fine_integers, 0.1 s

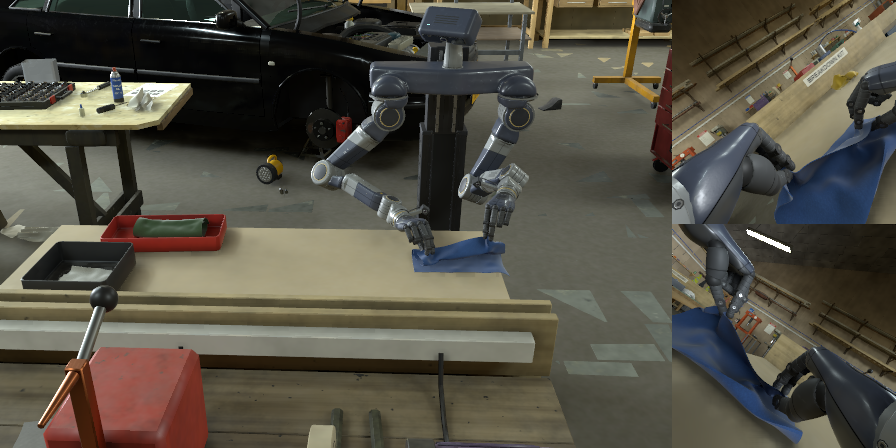R 505 -101 851, 70 30 -64, 59 25 76, 4, tips 15 35 125, 24 54 126, 6 55 126, -10 40 66, -21 39 60. L 504 68 904, 51 -23 -83, -75 34 -56, 0, tips 12 -39 124, 22 -47 125, 3 -49 126, -10 -43 56, -22 -42 51. Base. Camera 2219 -291 1744, -90 -4 -43, -4 100 -1
50465,-10091,85080,13705,20835,9703,419,1527,3526,12475,2418,5379,12610,639,5512,12556,-967,4013,6625,-2098,3943,5953,50351,6822,90426,-14785,22972,-7064,0,1184,-3947,12400,2182,-4713,12462,346,-4923,12616,-985,-4252,5604,-2205,-4202,5094,0,0,0

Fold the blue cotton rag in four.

50371,-10097,84950,13703,20840,9699,42,1527,4072,12474,2368,4733,12511,639,4913,12555,-976,4021,6563,-2074,3940,5958,50351,6826,90428,-14750,22969,-7074,0,1729,-6285,11406,1985,-3764,12066,523,-3647,11888,-993,-4269,5579,-2172,-4204,5093,1,-16,2
